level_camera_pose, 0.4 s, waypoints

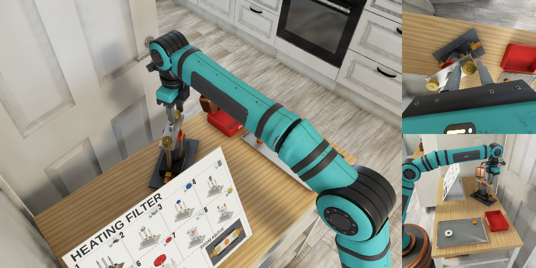R -78 706 707, 1 100 0, 46 0 89, 38. Camera 893, 0 75 66, 100 0 0
R481676427501600500546500589038

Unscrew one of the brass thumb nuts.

R480676427500600500546500589000
